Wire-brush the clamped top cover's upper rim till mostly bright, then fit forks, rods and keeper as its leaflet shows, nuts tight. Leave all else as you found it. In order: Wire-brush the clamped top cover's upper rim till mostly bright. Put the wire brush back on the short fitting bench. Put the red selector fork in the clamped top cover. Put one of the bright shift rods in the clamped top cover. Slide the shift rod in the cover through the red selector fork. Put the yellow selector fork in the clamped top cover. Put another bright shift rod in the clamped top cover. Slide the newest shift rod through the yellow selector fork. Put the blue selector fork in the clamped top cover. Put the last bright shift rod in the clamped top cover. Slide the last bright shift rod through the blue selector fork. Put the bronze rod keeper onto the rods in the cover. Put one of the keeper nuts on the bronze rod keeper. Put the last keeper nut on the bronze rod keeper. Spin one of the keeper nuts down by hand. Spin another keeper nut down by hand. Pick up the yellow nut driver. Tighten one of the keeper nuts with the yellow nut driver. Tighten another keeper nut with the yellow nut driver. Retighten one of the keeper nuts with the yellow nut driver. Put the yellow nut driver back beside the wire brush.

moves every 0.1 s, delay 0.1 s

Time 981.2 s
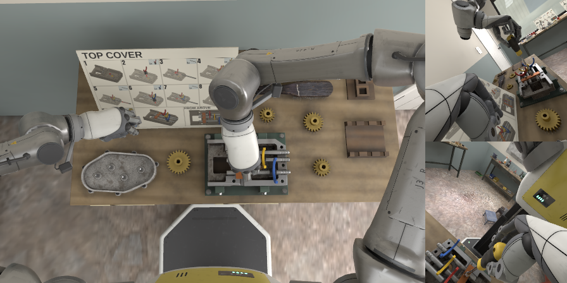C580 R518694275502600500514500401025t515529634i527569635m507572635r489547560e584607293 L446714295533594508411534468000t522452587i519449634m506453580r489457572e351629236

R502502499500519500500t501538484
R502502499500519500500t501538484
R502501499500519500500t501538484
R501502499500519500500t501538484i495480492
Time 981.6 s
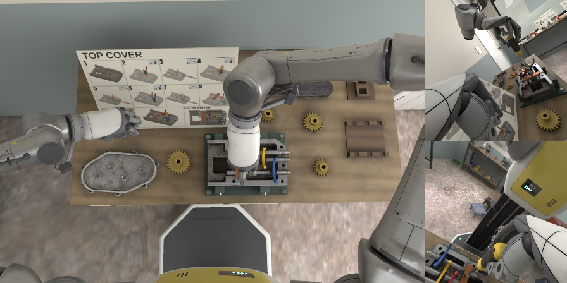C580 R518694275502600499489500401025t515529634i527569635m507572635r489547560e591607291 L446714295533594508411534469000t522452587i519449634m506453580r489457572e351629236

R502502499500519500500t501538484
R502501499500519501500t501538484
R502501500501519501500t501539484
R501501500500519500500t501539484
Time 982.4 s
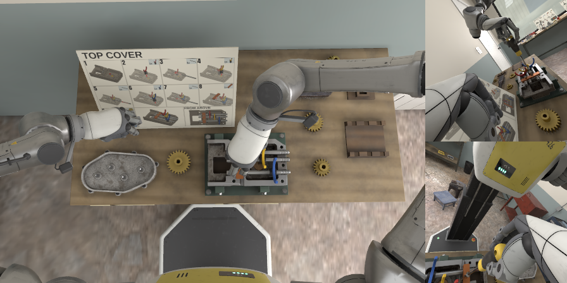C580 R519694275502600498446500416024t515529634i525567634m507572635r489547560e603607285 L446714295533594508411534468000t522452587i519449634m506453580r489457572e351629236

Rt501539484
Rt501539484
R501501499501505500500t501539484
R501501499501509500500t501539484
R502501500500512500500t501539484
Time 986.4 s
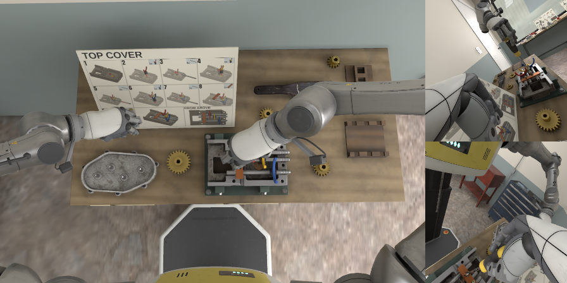C580 R519694275501600498406500465022t515530633i525563633m506574635r489547560e614601275 L446714295533594508411534469000t522452587i519449634m506453580r489457572e351629236

Rt498489500i501516502m501511500r500498505
Rt498489500i501517502m501513500r500499506
Rt498489500i500515501m501512500r500499506
Rt498490500i500512500m500510500r500499505
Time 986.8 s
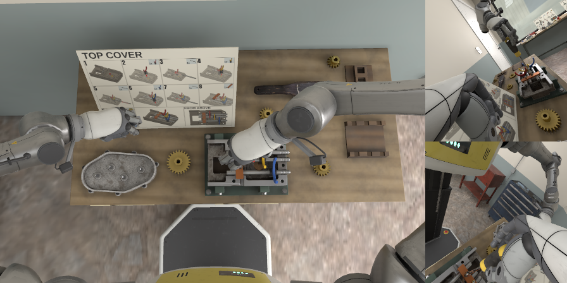C580 R519694275501600498406500465044t514521634i526578635m507584635r489545565e614601275 L446714295533594508411534468000t522452587i519449634m506453580r489457572e351629236

Ri500509500r500498504
Rr500499503
Rt500498500m500500501
Rm500499500r500500501
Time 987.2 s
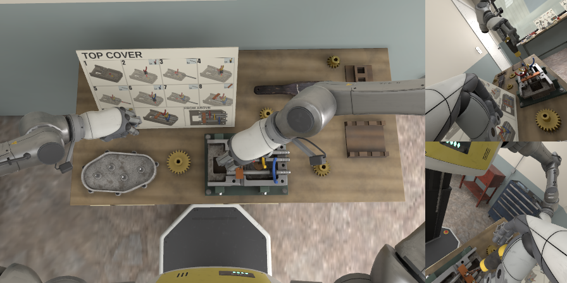C580 R519694275501600498406500465065t512511634i526591635m507594635r489544571e614601275 L446714295533594508411534468000t522452587i519449634m506453580r489457572e351629236

Rm500498500
R501500499
R501501499
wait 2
R501489499
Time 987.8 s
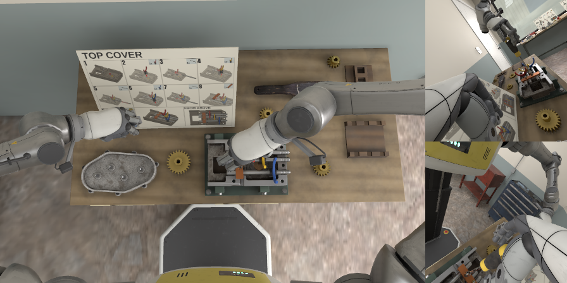C580 R519695275501600498406500465065t512510634i526591635m507592635r489544571e614601275 L446714295533594508411534468000t522452587i519449634m506453580r489457572e351629236

R501476499
R501465499498501500500
R501462499493503500500
R501472502484506500500
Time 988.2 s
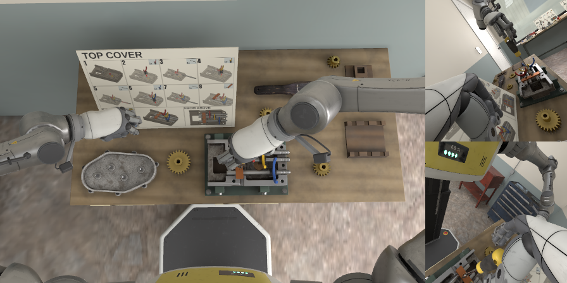C580 R519686275501600497406500466065t512510634i526591635m507592635r489544571e615597272 L446714295533594508411534469000t522452587i519449634m506453580r489457572e351629236

R501489504474509500500
R501500505468511501500
R501503505466512501500
R502504504466512500500
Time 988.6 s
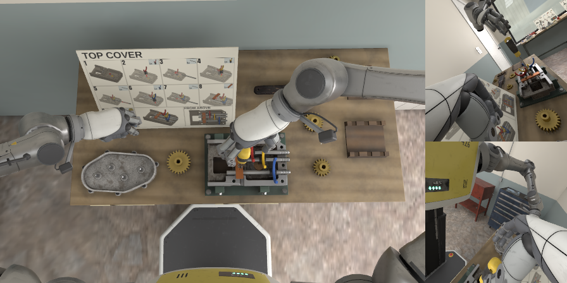C580 R519679275498594466403490478065t512510634i526591635m507592635r489544571e617602273 L446714295533594508411534468000t522452587i519449634m506453580r489457572e351629236

R502504502467512500500
R502505501467512500500
R502505502467512500500
R502506502466512500500
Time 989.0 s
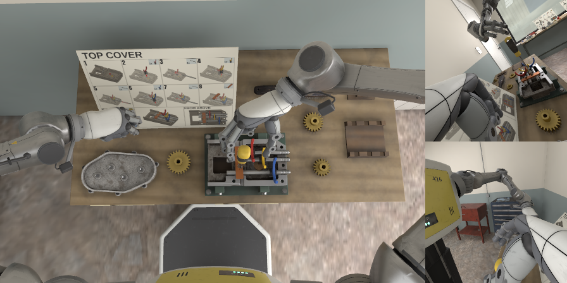C580 R519679276490572431401485498065t512510634i526591635m507592635r489544571e617614277 L446714295533594508411534468000t522452587i519449634m506453580r489457572e351629236

R502506501466512500500
R503506500467512500500e503528502
R503507499468512500500e504527500
R502516498474510500500e502529501
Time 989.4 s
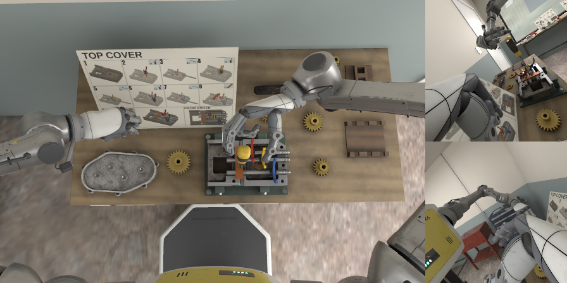C580 R519679276475527407403492524065t512510634i526591635m507592635r489544571e619626279 L446714296533594508411534468000t522452587i519449634m506453580r489457572e351629236

R501528498482507500500
R501533498490503500500
R501531498
R500520499
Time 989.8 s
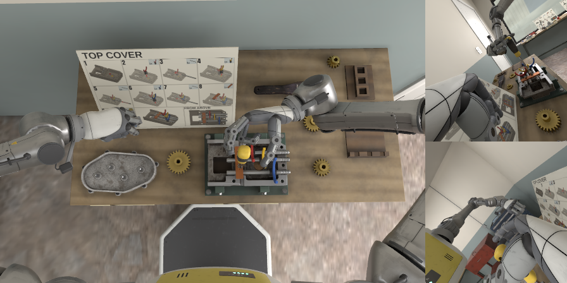C580 R519688276465500406406500535065t512510634i526591635m507592635r489544571e619638279 L446714295533594508411534468000t522452587i519449634m506453580r489457572e351629236

hold
R501500498
hold
Rt500502500i500499500
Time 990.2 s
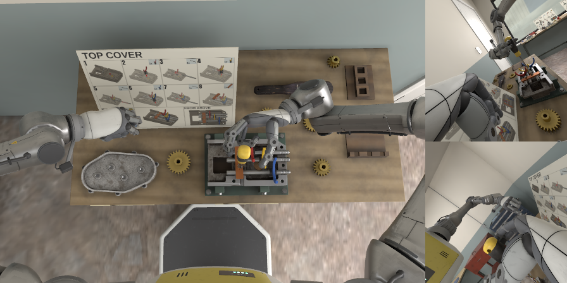C580 R519693276465500406406500535065t512510634i526591635m507592635r489544571e618642280 L446714295533594508411534468000t522452587i519449634m506453580r489457572e351629236

R497502503498497499500t501505500i500495500m500496500
R494506509495491498500t501508500m500493500
R494506509495491498500t501505500i500495500m500490500
R496503504t501504500i500495500m500495500
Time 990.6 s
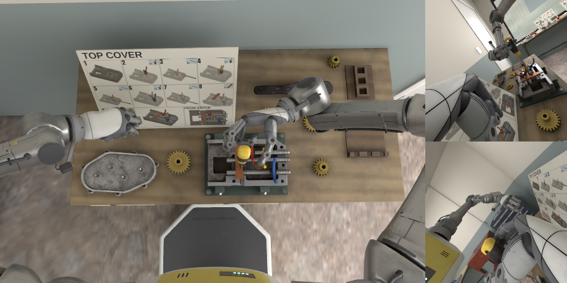C580 R518694277468498405405502532059t512513634i526588635m507590635r489544571e613643283 L446713295533594508411534468000t522452587i519449634m506453580r489457572e351629236

Rt500503500i500495500m500496500
Rt500503500
Rt500504500m500497500
Rt500499500i500501500m500500501
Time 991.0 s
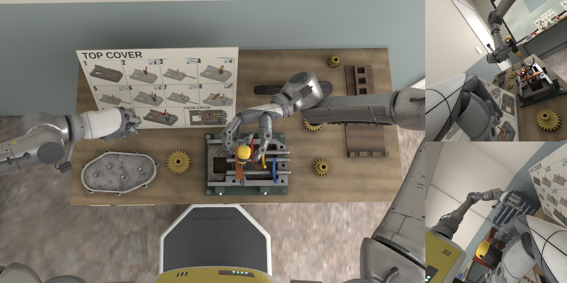C580 R517695279474495404403504526046t513519634i526582635m507581635r489544571e610644285 L446714295533594508411534469000t522452587i519449634m506453580r489457572e351629236

Rt500501500i500499500
R500500500t501511499i499494500m500495499r500500499
Rt500499500i500501500m500500499
Rt500498501i500501501m500501500r500500501
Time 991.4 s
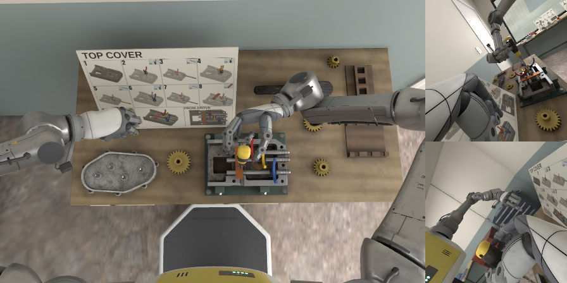C580 R517695279474495404404504526041t514522634i525580635m507580636r489544571e610644285 L446714296533594508411534468000t522452587i519449634m506453580r489457572e351629236

Ri500502500r500500501
Rt500499500
Rt500503500i500497500m500498500
Rt501506500i500495500m500495500
Rm500495500
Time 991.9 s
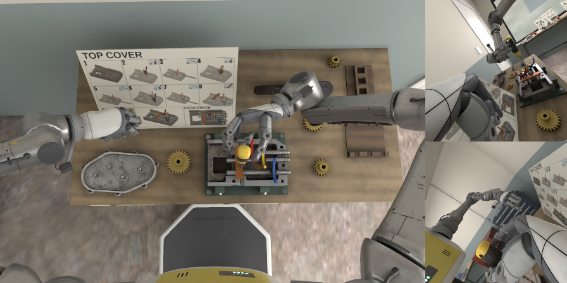C580 R517695279474495404404504526043t514521634i525580635m507581636r489544571e610644285 L446714295533594508411534468000t522452587i519449634m506453580r489457572e351629236

Rt501505500i500495500m500495500
Rt501504500i500495500m500495500
Rt501504500i500495500m500495500
Rt501504500i500495500m500495500
